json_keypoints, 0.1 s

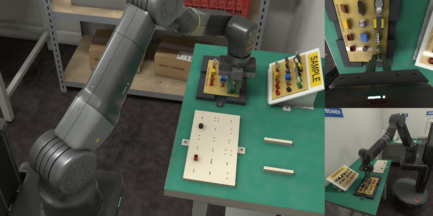R 464 473 19, 0 0 -100, 100 5 0, 17. Base. Camera 374 -618 960, -9 72 -69, 99 14 1
{"arm": {"points": [463.6, 472.5, 138.7, 445.1, 472.1, 18.7, 482.0, 473.9, 18.7]}, "base": [0.0, 0.0, 0.000]}

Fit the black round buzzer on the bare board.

{"arm": {"points": [463.6, 472.5, 151.5, 440.1, 471.8, 31.5, 487.0, 474.1, 31.5]}, "base": [0.1, 0.0, 0.000]}
